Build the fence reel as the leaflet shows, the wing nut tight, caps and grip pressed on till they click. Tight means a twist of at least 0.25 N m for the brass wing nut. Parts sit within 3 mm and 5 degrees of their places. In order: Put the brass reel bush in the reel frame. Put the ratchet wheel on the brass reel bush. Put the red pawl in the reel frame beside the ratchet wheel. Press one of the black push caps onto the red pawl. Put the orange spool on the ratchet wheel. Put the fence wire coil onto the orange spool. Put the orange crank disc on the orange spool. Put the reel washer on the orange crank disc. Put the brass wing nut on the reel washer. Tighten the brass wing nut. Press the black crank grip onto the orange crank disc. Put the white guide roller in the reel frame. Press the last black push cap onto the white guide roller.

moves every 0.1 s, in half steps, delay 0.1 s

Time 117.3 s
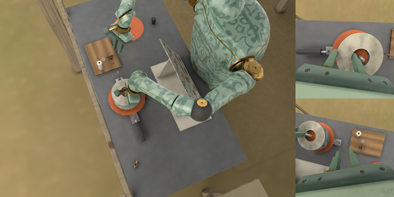C569 R466765421475593474427500568025e495725504 L480788361473596494482501598046e557722327

L510502501
L510502499
L510500497
L510502495
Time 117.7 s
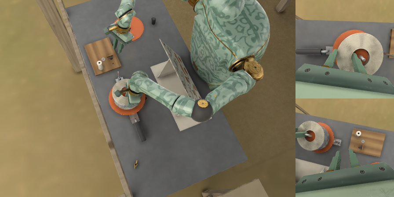C569 R466765421475593474427500568025e495725504 L481788361472596495482500598046e558722326

L508502495
L505502493
L505502490
L503502488
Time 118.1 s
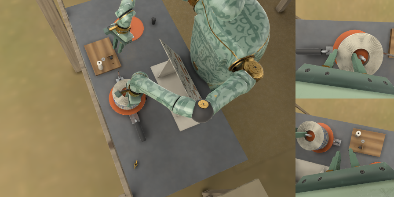C569 R466765421475593474427500568025e495725504 L481788360472596496483499598046e558722326

hold
L501502490
L499502488
L497502488
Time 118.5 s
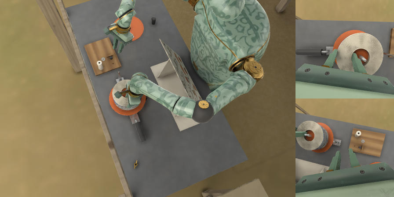C569 R466765421475593474427500568025e495725504 L481788360473596497483499599046e558723326

L495502490
L495504492
L493504493
L493502495
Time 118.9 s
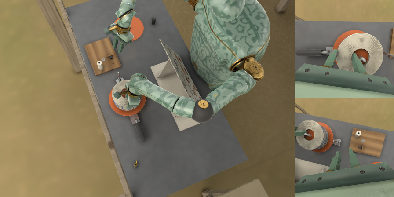C569 R466765421475593474427500568025e495725504 L481788359473596497484499599046e558723326

L491502495
L492502497
L492502499
L492504501
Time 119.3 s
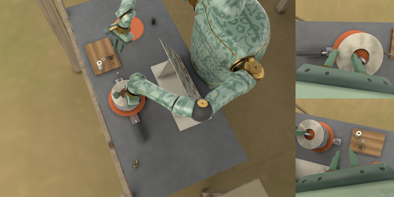C569 R467765421475593474427499568025e495725504 L480788359474596496484500599046e557723327

L492502503
L494502503
L492502505
L493502507
